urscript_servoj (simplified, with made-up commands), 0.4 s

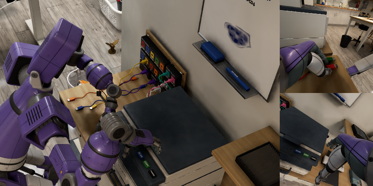R joints 63 87 30 99 -89 115 -172, 340 -481 459, 0 0 -100, 100 0 0, 96, tips 15 -12 123, 21 106 124, 4 106 125, -13 107 122. L joints 93 34 -93 95 120 -57 -31, 334 -8 24, -64 -7 -77, -10 100 0, 9, tips 15 -30 124, 15 -64 125, 7 -43 74, -10 -40 66. Torso joints 363. Base. Camera -61 -1308 1675, 30 64 -71, 92 -38 4
right: servoj([1.0984, 1.5251, 0.5206, 1.7231, -1.5494, 2.0032, -2.9980])
right: rq_move(0)
right: set_thumb([0.015, -0.012, 0.123])
right: set_index([0.021, 0.106, 0.124])
right: set_middle([0.004, 0.106, 0.125])
right: set_ring([-0.013, 0.107, 0.122])
left: servoj([1.6291, 0.6015, -1.6277, 1.6545, 2.0966, -0.9867, -0.5414])
left: rq_move(232)
left: set_thumb([0.015, -0.030, 0.124])
left: set_index([0.015, -0.064, 0.125])
left: set_middle([0.007, -0.043, 0.074])
left: set_ring([-0.010, -0.040, 0.066])
set_torso([0.363])
set_base([0.000, 0.000, 0.0000])

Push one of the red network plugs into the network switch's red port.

right: servoj([1.0978, 1.5233, 0.5204, 1.7242, -1.5511, 2.0036, -2.9979])
left: servoj([1.6208, 0.5968, -1.6586, 1.6436, 2.1034, -0.9596, -0.5684])
left: rq_move(231)
